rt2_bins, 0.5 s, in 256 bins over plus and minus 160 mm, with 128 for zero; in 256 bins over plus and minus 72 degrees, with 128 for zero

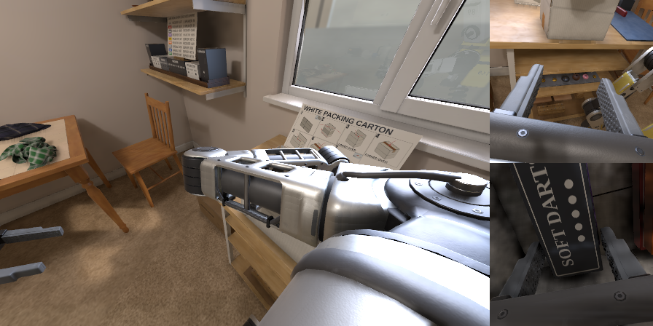R 199 -416 65, 0 0 -100, 100 1 0, 62. L 456 126 199, -34 -90 -26, -93 36 0, 60. Base. Head -42 38. Camera 104 -58 511, 59 -53 -62, -67 -74 0

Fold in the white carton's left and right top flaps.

0 128 128 145 128 128 128 108 128 128 128 128 128 128 116 128 128 128 128 128
